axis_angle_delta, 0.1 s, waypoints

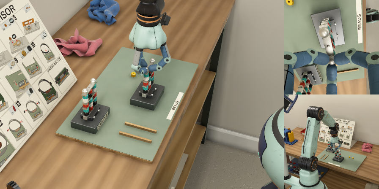R 416 28 127, -1 0 -100, -74 67 1, 10, tips 0 -13 132, 11 6 133, -11 6 133. Base. Camera 112 955 815, 25 -74 -62, -94 -35 4

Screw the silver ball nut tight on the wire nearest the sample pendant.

position: 0.0 0.0 -0.1; rotation: -0.01 0.00 -1.00 54.2; gripper: 0.0; thumb: 0.0 0.3 -0.2; index: -0.4 -0.2 -0.3; middle: 0.3 -0.2 -0.4
base: -0.1 0.0 0.0
